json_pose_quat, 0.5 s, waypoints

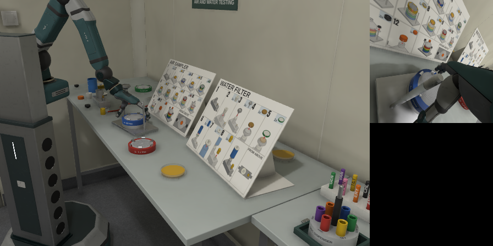R 115 -454 894, 0 -4 -100, 9 -100 4, 96, tips 15 -29 113, 21 123 113, 4 123 115. Base. Camera -1136 -1173 1412, 88 32 -36, 35 -94 0
{"arm": {"position": [0.115, -0.454, 0.894], "rotation": [0.019, 0.999, 0.044, 0.000], "gripper": 0.096, "thumb": [0.015, -0.029, 0.113], "index": [0.021, 0.123, 0.113], "middle": [0.004, 0.123, 0.115]}, "base": [0.000, 0.000, 0.000]}

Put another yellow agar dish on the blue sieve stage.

{"arm": {"position": [0.116, -0.469, 0.947], "rotation": [0.028, 0.999, 0.009, 0.029], "thumb": [0.015, -0.028, 0.113], "index": [0.021, 0.118, 0.117], "middle": [0.004, 0.119, 0.117]}}
